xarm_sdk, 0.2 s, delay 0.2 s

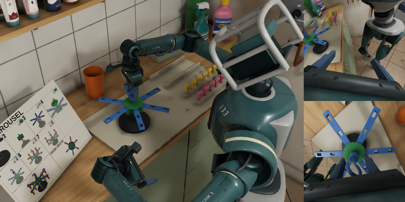R 495 -195 182, 0 0 -100, 62 -78 0, 55. L 348 173 185, -37 -71 -59, -65 66 -38, 110. Base. Camera 138 927 1091, 19 -75 -63, -97 -24 0
right.set_servo_cartesian([495.2, -195.0, 181.8, -180.0, 0.3, 38.3])
right.set_gripper_position(425)
left.set_servo_cartesian([347.9, 173.4, 184.6, -147.5, -45.1, -159.5])
left.set_gripper_position(850)
base.move(0.0, 0.0, 0.0)

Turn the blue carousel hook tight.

right.set_servo_cartesian([495.2, -194.8, 181.9, -180.0, 0.3, 69.1])
right.set_gripper_position(201)
